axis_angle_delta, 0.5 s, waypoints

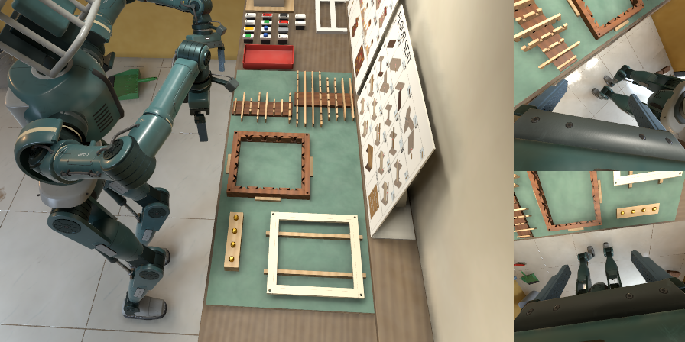R 403 -106 1187, 0 0 -100, 0 -100 0, 110. L 389 285 1028, 2 -51 -86, -81 -51 29, 110. Base. Camera 515 -963 2057, 2 62 -79, 100 -5 -2

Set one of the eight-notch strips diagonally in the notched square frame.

right position: 0.0 0.0 0.0
left position: 2.3 10.3 0.1; rotation: 0.98 0.00 -0.21 31.4
